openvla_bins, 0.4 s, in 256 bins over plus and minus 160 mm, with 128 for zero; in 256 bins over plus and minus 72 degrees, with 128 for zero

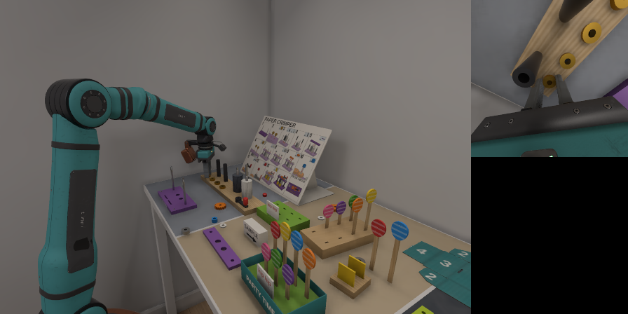R -127 78 1232, 4 95 31, -19 31 -93, 25. Base. Camera 1281, -4 -95 -31

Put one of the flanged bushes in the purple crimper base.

128 114 122 128 129 128 42 128 128 128
